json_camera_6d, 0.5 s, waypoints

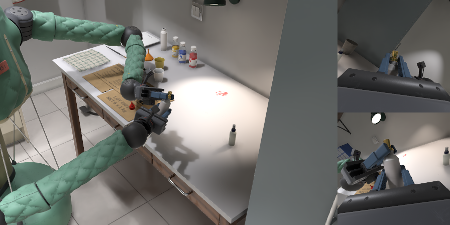R -20 -12 1435, 46 -43 78, 85 46 -25, 37. L -3 -59 1415, 73 16 -67, -68 -1 -74, 23. Camera 1014, 1 -81 -58
{"right": {"position": [-0.020, -0.012, 1.435], "rotation": [0.251, -0.780, -0.573, 0.853, 0.458, -0.251], "gripper": 0.037}, "left": {"position": [-0.003, -0.059, 1.415], "rotation": [0.125, -0.987, -0.099, -0.675, -0.012, -0.738], "gripper": 0.023}}

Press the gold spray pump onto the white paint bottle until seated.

{"right": {"position": [-0.021, -0.012, 1.435], "rotation": [0.251, -0.780, -0.573, 0.853, 0.459, -0.251], "gripper": 0.033}, "left": {"position": [-0.003, -0.060, 1.415], "rotation": [0.148, -0.982, -0.116, -0.674, -0.015, -0.738], "gripper": 0.038}}
